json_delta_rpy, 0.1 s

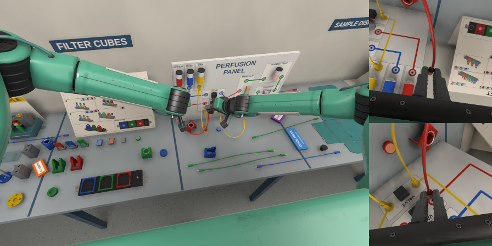R 703 -233 135, 62 47 -63, 0 80 60, 10. L 641 -51 266, 72 0 -70, 0 100 1, 10. Base. Camera 132 -15 761, 62 -10 -78, -17 -99 0

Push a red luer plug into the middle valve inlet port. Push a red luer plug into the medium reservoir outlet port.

{"right": {"position": {"x": 2.3, "y": 0.1, "z": -0.6}, "rotation": {"roll": 0.1, "pitch": 0.3, "yaw": 0.0}, "grip": 0.00}, "left": {"grip": 0.00}}
